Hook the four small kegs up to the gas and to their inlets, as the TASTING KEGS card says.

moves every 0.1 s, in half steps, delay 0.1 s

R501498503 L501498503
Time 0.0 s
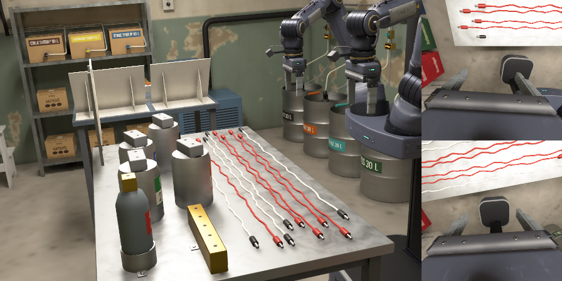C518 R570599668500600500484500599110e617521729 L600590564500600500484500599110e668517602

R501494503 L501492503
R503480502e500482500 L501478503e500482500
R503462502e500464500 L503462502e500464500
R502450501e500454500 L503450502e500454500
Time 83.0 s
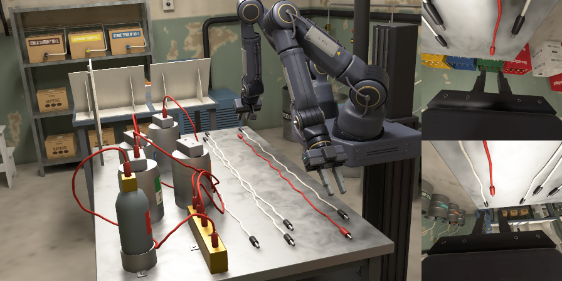C518 R526639738484571569403500477025e533522680 L575639531518571432597500525025e551528604

hold
R505514503 L508514498
R502534505500498500500 L508534493500502500500
R500554509 L509556489500504500500
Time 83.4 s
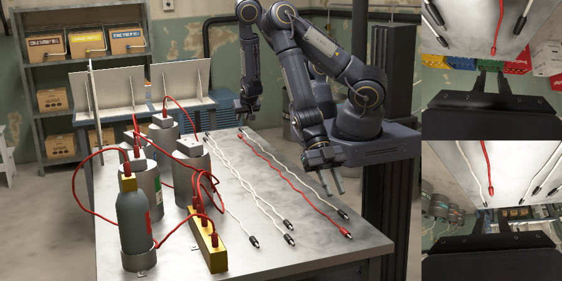C518 R525641738484571569403500477025e532523680 L575640531518571432597500525025e550529602

R500564512499496502500 L510564487
R501564514 L512564484
R498554520 L511554481499502502500e473560441
R497542526 L512542475e483548449
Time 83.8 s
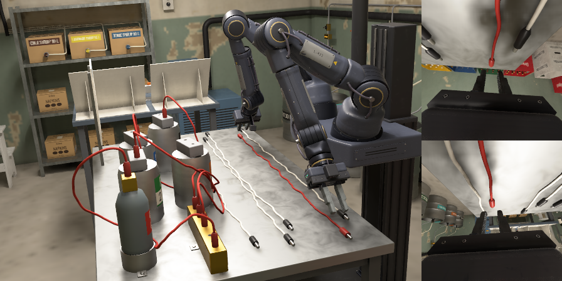C518 R525653740483571568403500475025e520536684 L577653528517571431597500524025e543540587

R495532529 L509532471502502501500e491536454
R494522527 L507524474e496524461
R495518520 L507518479
R498512512 L505512487
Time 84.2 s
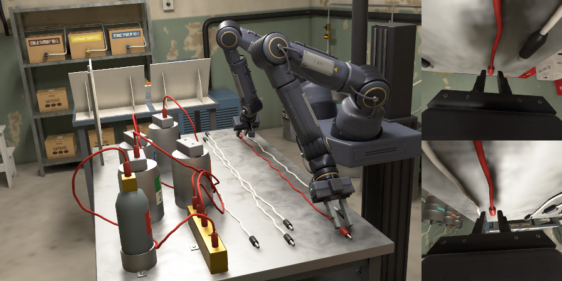C518 R523661745482571568403500475025e515545690 L578661523516571431597500523025e540548577

R501506507 L504506493
hold
R502500501 L503500499
hold
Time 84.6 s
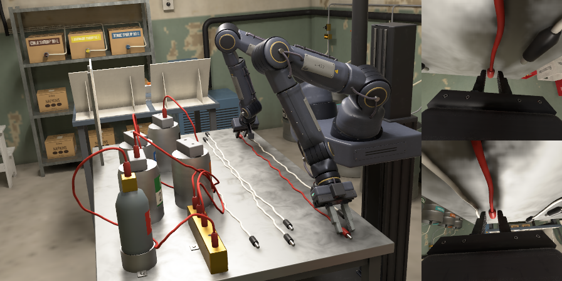C518 R523663747482571568403500475025e514547692 L579662521516571431597500522025e540550574

R502500501500500500475 L502500501500500500475
R502498501
hold
hold
hold
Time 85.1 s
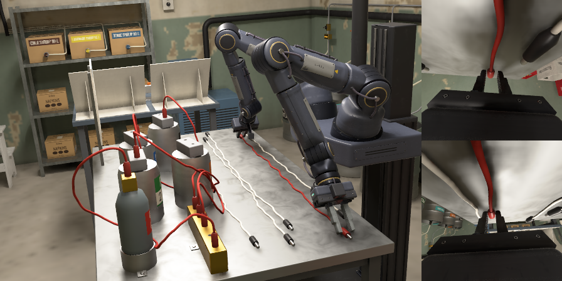C518 R523662747482571568403500475016e514547692 L579663521516571431597500522020e540550574

hold
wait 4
L500500500
hold
hold
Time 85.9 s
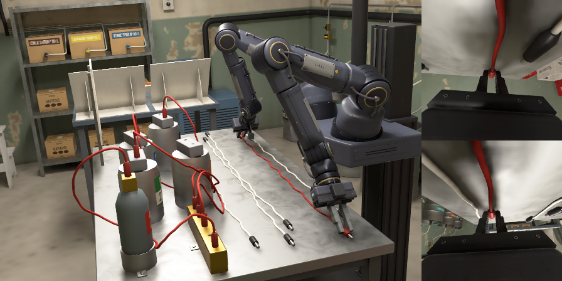C518 R523662747482571568403500475015e514547692 L579663521516571431597500523015e540550574

R503488495 L500488504
R504472489 L499474511501498503500
R506448481495502502500e537436484 L497454517503496506500
R507426474489506503500e562402484 L497438521508492511500
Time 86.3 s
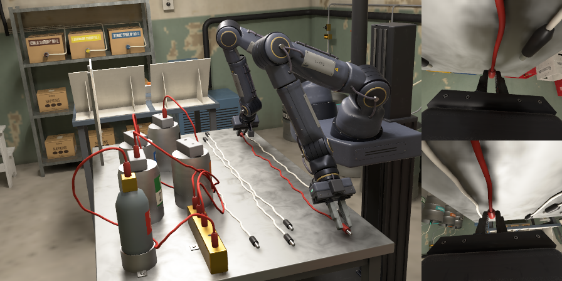C518 R523659746483571568403500475015e515544691 L578659522515572432597501523015e541547576

R509406468482510504500e595374487 L495426525512486516500
R509404464479510504500e615374482 L494426527514482519500
R504416461479510504500e615396471 L492434523515482522500
R498434462482510504500e600430469 L493448517513486519500
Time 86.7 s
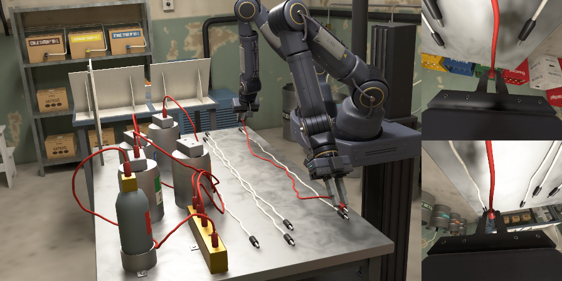C518 R525640739484579559402494482015e533520688 L577644527513579440594510534015e554526581

R489440462483508506500e597438506 L490454510512486516500
R484436454480508507500e611436564 L483450506514484517500
R484432447479510504500e617446607 L473444503515484522500e493504618
R481428436476512502500e611468613 L460436498516482525500e483522616
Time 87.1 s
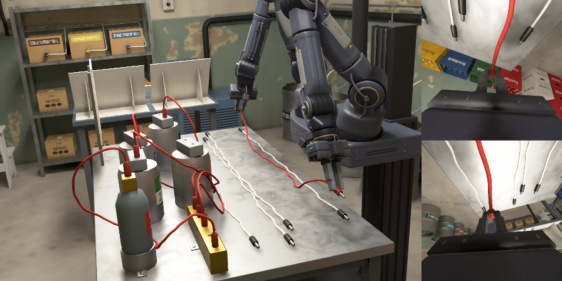C518 R522627730484586549401487490015e556505690 L574634529508586450587518545015e564515594

R477424427473512503500 L454432492518480526500e487524589
R476420425473512503500 L453432490520478525500e495514550
R475418422474512506500 L451432489519478527500e506500522
R475424417474514506500 L451436489519480527500e510492503
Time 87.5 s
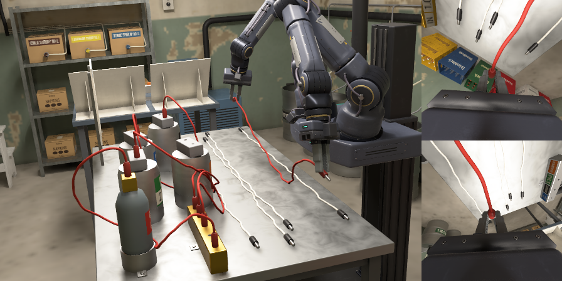C518 R516610715484593533401483501015e577501712 L564620528498592462575527560015e562519613

R472434411474514506500 L448438487519480527500e510490490
R471448404475512504500 L441448483519480527500e513484473
R473460393474512506500 L431458480519478527500e513482461
R475470390474514506500 L426470477519478527500e503488454
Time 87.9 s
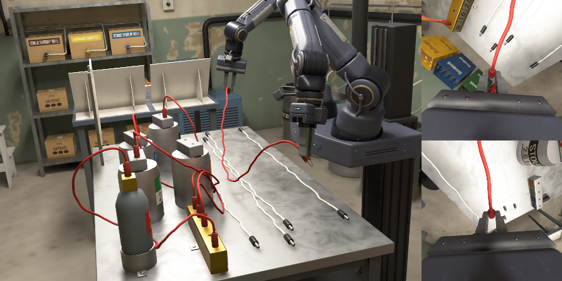C518 R510598695483597516403481513015e581502717 L551608525485595474560530574015e564517611

R474474387474514506500 L421478477519480527500e493498450
R472474386473512508500 L416482474518480529500
R473474384471512507500 L414482473518480529500
R472474386471512507500 L416480474520478530500
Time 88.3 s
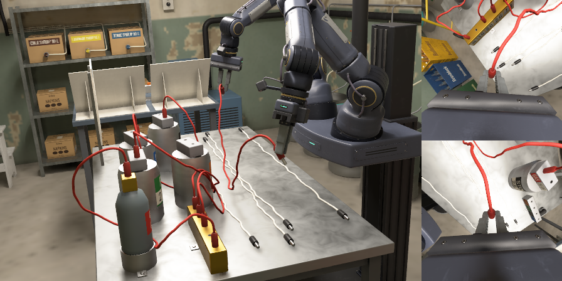C518 R504593672479598500406480526015e577500709 L534603520470594483542528586015e563516602

R471474385471512507500 L416480474521478528500
R472472386473512508500 L416482474519480527500
R471472388474514506500 L416480474518480529500
R472472386471514507500 L414480473518478529500
